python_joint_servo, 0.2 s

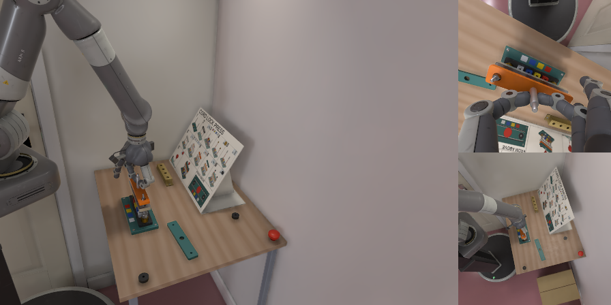R joints 48 18 20 136 -14 32 -113, 383 -158 920, 2 6 -100, 14 99 6, 8, tips 0 -18 157, 30 95 176, 0 13 160, -30 95 176. Torso joints 788. Base. Camera -228 -884 1543, 77 45 -46, 54 -84 9
arm.servo_j([0.836, 0.322, 0.357, 2.379, -0.245, 0.551, -1.968])
arm.gripper.move(0.008)
arm.move_thumb(0.000, -0.018, 0.157)
arm.move_index(0.030, 0.095, 0.176)
arm.move_middle(0.000, 0.013, 0.160)
arm.move_ring(-0.030, 0.095, 0.176)
torso.move(0.788)
base.move(0.000, 0.000, 0.000)

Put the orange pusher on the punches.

arm.servo_j([0.836, 0.322, 0.357, 2.380, -0.245, 0.550, -1.967])
arm.gripper.move(0.000)
arm.move_thumb(0.000, -0.010, 0.153)
arm.move_middle(0.000, 0.000, 0.152)
